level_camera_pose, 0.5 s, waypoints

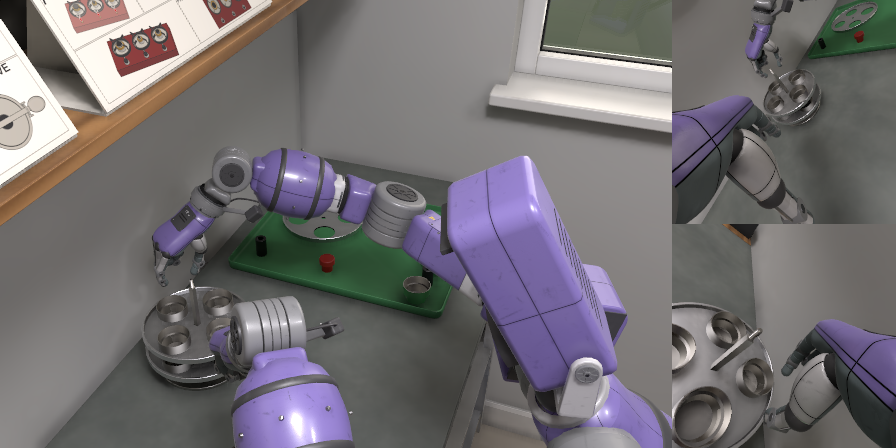R -284 802 1012, -16 98 14, -79 -5 -61, 28, tips 15 17 124, 15 76 125, 6 44 74, -10 40 65. L -116 725 672, 0 100 0, 50 1 -86, 66, tips 15 8 124, 15 -102 125, 6 -44 74, -10 -40 66. Base. Camera 952, 0 57 82, 100 0 0
R429700503484598514421495439028t500500500i500500500m500500500r500500500 L471681418500600500550501414066t500500500i500500500m500500500r500500500 B500500500

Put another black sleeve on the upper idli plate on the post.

R442707529487599494402486488022t500503500i500498500r500500501 L471681418500600500550500414066i501500500
